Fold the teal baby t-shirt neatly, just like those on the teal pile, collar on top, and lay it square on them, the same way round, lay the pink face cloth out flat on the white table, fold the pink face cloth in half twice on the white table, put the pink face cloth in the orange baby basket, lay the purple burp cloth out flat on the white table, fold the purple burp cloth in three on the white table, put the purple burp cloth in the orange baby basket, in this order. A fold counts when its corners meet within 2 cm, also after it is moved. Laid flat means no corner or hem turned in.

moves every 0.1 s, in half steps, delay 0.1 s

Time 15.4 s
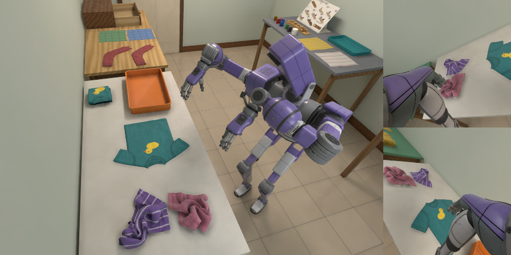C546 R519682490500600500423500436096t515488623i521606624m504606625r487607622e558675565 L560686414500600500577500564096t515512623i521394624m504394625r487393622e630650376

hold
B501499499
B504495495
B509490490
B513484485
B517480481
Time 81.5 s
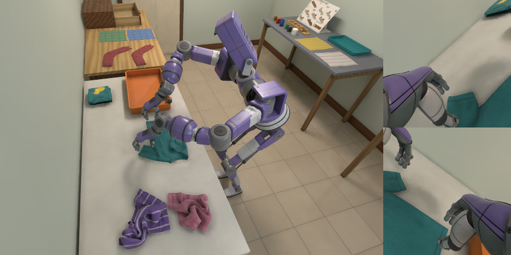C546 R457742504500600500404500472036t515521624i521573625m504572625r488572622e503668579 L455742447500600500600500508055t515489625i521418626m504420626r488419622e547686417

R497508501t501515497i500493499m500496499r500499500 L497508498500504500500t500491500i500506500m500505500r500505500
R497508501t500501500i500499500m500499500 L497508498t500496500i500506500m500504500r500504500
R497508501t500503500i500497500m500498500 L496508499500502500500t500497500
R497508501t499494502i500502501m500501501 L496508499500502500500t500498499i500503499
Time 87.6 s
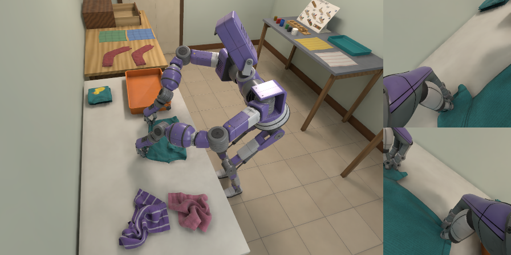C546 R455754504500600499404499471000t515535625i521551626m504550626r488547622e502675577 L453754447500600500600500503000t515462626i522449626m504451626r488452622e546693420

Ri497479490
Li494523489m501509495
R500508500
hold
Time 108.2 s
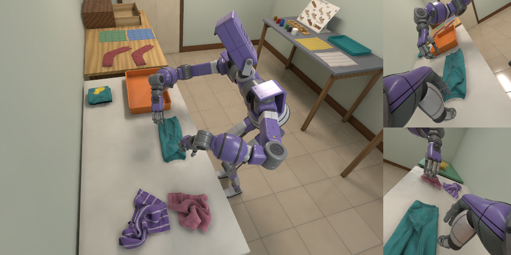C546 R475724480512598488496488401031t515524624i521570626m504570626r487570622e505702572 L515722424500600500559500419031t515476624i521430625m504430625r487430622e598682390

R516484458512482515500e487464454
R512486467510486514500e492470464
R509490475510490511500e495478471
R506494483507494507500e496482481
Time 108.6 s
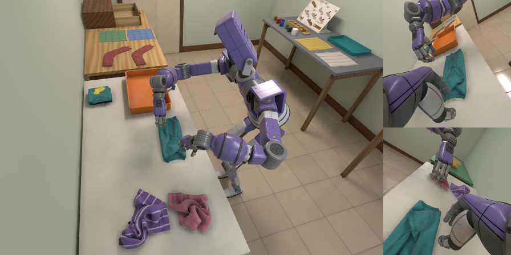C546 R478721472502600498509498400031t515524624i521570626m504570626r487570622e502694562 L515722424500600500559500419031t515476624i521430625m504430625r487430622e598682390

R504496491502496504500
hold
hold
hold
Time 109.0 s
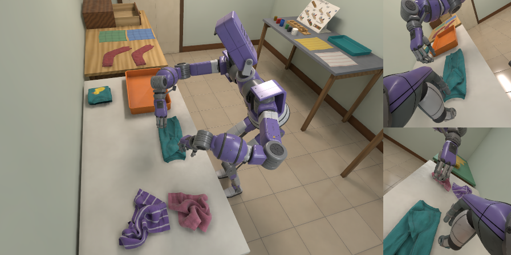C546 R479720471500600500511500401031t515524624i521570626m504570626r487570622e502692559 L515722424500600500559500419031t515476624i521430625m504430625r487430622e598682390

R501502491500498500500 L499502502500502500500
R504504483503496499500 L498504506500504500500
R504508472503494499500 L496508509502508501500
R505510463502492501500 L496510514502512501500
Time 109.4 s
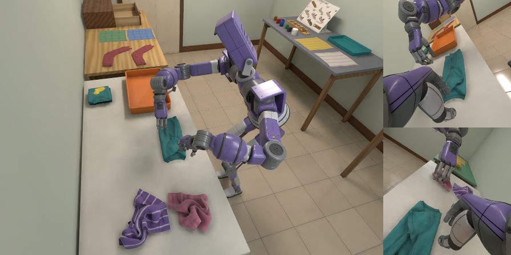C546 R479721468500600501513501401031t515524624i521570626m504570626r487570622e502692557 L514723425500600500557500418031t515476624i521430625m504430625r487430622e598682390

R508514455502490501500 L495514516502512501500
R508518451502488501500 L495518518502514501500
R508522451504488501500 L494522520503514502500
R510524452504490501500 L493522522503514502500
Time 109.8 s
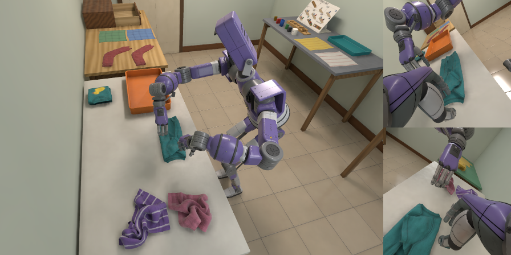C546 R480724459500600502520502402031t515524624i521570626m504570626r487570622e503691547 L513726428499600502549502413031t515476624i521430625m504430625r487430622e595684391

R509526456502492501500 L493524522502512501500
R508528458502492501500 L493526522502510501500
R509530461502492501500 L493528522502510501500
R509530461502492501500 L494528520502508501500
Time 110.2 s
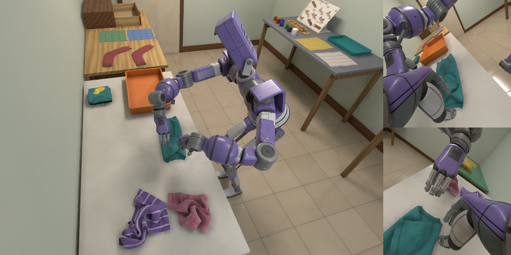C546 R482729450499600505527505404031t515524624i521570626m504570626r487570622e505692536 L512731433498600503542504409031t515476624i521430625m504430625r487430622e591686392

R510534463502494501500e516494460 L493528522502508501500
R510534466502496501500e514488464 L493530522502508501500
R510536470502496501500e515492467 L491534521502506501500
R510540470502496501500e520496463 L490538522502506501500
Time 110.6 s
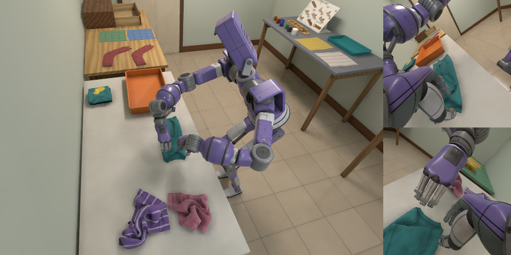C546 R484736443499600506531506405031t515524624i521570626m504570626r487570622e509690527 L510737437498600505536505407031t515476624i521430625m504430625r487430622e588689393

R509540475e517502466 L491536521502504501500
R508536481501498503500e515500474 L494532517502504501500
R506530487e510502480 L496526514
R504520491500498500500 L498518511
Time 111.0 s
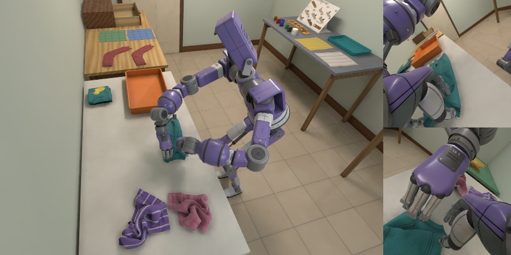C546 R486744438498600507533507406031t515524624i521570626m504570626r487570622e513690520 L509744441498600506533506406031t515476624i521430625m504430625r487430622e585693394

R501510496 L498510506
hold
R500500500
hold
hold
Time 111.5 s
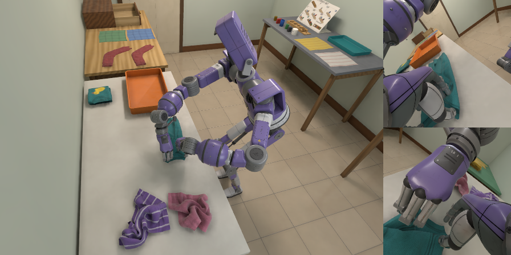C546 R487746437498600507533507406031t515524624i521570626m504570626r487570622e514691518 L508746442498600506533506406031t515476624i521430625m504430625r487430622e584694395

R500502500 L501502498
R500504500 L500504500
R499508502 L498508499
R497510501 L497510501
R497514501 L497512501
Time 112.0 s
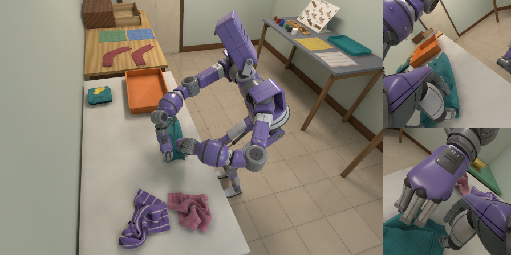C546 R486747437498600507533507406031t515524624i521570626m504570626r487570622e514691518 L508747442498600506533506406031t515476624i521430625m504430625r487430622e584694395

R500514500 L497514501503500499500
R499514502499500502500 L497514501
R497514501 L496514502
R497514501 L498512503
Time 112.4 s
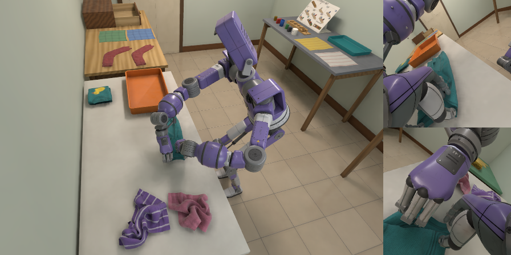C546 R486750437497600507533507406031t515524624i521570626m504570626r487570622e515692517 L508750442498600507533508406031t515476624i521430625m504430625r487430622e584696395

R500512500 L499512502
R500508500 L498510499
R500506500 L498506499
hold
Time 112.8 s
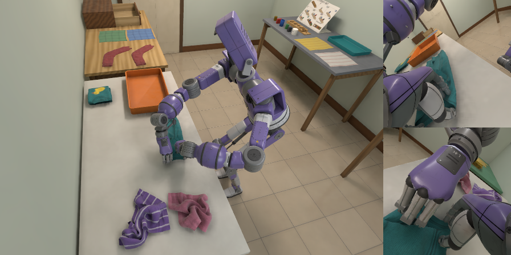C546 R486752438497600506533507406031t515524624i521570626m504570626r487570622e516694517 L507752443498600507533508406031t515476624i521430625m504430625r487430622e583697396

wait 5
L500502500
R500504500 L500504500
R500506500 L500506500
R500506500 L500508500
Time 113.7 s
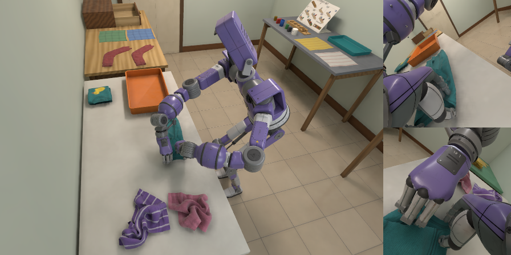C546 R486753438497600507533507406031t515524624i521570626m504570626r487570622e516694517 L507753443498600507533508406031t515476624i521430625m504430625r487430622e583697396

R500506500 L500508500
R500506500 L499506502
R499506502 Lm500499500
L500506500
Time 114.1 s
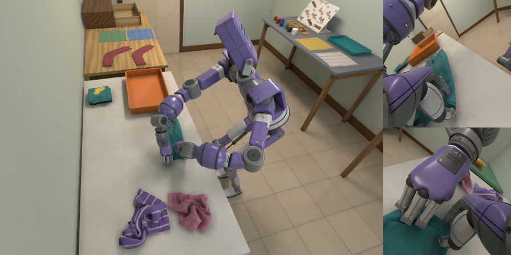C546 R486754437497600506533507406031t515524624i521570625m504570625r487570622e516694516 L507754443498600507533507406031t515476624i521430625m504431625r487430622e583697396

Ri501500500
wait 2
Rt500505500i500495500m500495500r500494500 Lt500496500i500504500m500504500r500506500
hold
R499506502i500495500m500495500r500494500 Li500504500m500504500r500506500
Rt500505500i500495500m500495500r500494500 Lt500496500i500504500m500505500r500506500
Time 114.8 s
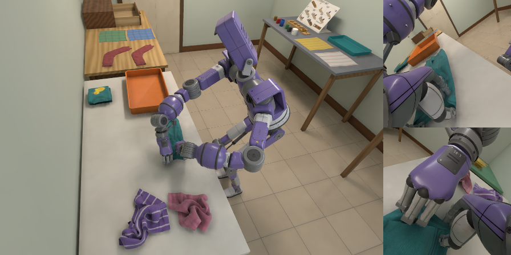C546 R486754438497600506533507406025t515526624i521567625m504566625r487566622e516694516 L507754443498600507533507406027t515475624i521433625m504433625r487434622e583697396

Ri500495500m500495500r500494500 Li500504500r500506500
Rt500505500i500494500m500495500r500494500 Lt500496500i500505500m500505500r500506500
Rt500506500i500494500m500495500r500494500 Lt500496500i500505500m500505500r500506500
Rt500507500i500494500m500495500r500494500 Lt500496500i500506500m500505500r500506500
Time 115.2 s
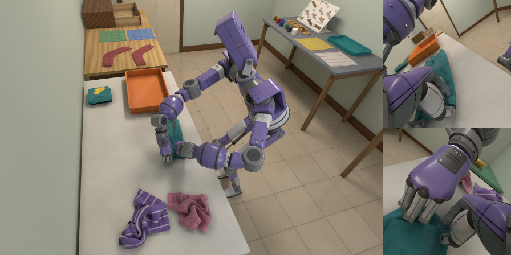C546 R486754438497600506533507406017t515528625i521561626m504561625r487559622e516694516 L507754443498600507533507406020t515472624i521436626m504438625r487441622e583697396

Rt500508500i500494500m500495500r500494500 Lt500496500i500506500m500505500r500506500
Rt500503499i500494500m500495500r500494499 Lt500495500i500507500m500505500r500506499
Ri500494500m500494500r500494499 Lt500495500i500508499m500506500r500506499
Ri500493499m500494500r500495500 Lt500494500i500509499m500506500r500505500
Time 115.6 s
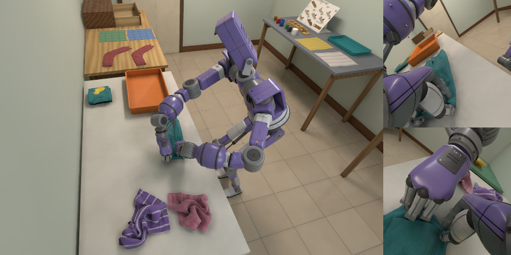C546 R486754438497600507533507406009t515531626i521554626m504556626r487552622e516694516 L507754443497600507533508406012t515468625i521441626m504442626r487448622e583697396

Ri500494498m500494499 Lt500494500i500509499m500506500
R500504500t501505499i500497499m500498499 Lt500493499i500508498
Rt502518495i499493497m501495497 Lt501492499i500507498m500501499
R497506501t504531489i498488495m501492496 L501506498
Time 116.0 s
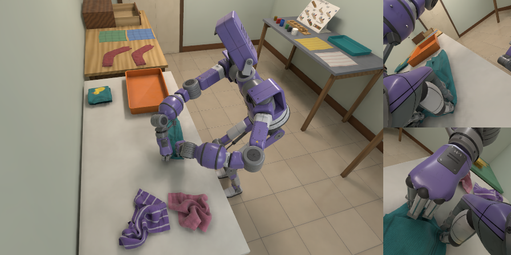C546 R486754438497600506533507406004t514530625i521546624m503551626r487547622e516694516 L507753443497600508533508406002t514465625i521449626m504446627r487453622e583697396

Rt505537483i497483491m501490494 Lt502484495i499508497m501507497
Rt504537483 L501506498t504472488i498515493m501511496
Ri497482491m501490495 Lt505463481i497521489m501513494
hold
